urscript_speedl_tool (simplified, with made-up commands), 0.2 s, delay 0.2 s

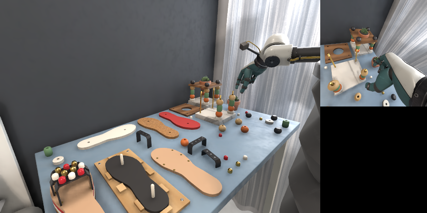R 361 194 765, -30 95 4, 14 0 99, 40, tips 15 9 124, 15 85 125, 7 43 72, -10 40 62, -22 39 55. Base. Camera 346, -1 33 94, 100 4 0

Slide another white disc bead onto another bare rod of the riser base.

speedl(in_tool([-0.225, -0.064, 0.057, -0.07, 0.00, 0.21]), a=5)
rq_move(146)
set_thumb([0.000, 0.000, 0.000])
set_index([0.000, 0.000, 0.000])
set_middle([0.000, 0.000, 0.000])
set_ring([0.000, -0.002, 0.005])
set_little([-0.003, -0.001, 0.008])
set_base([0.000, 0.000, 0.00])
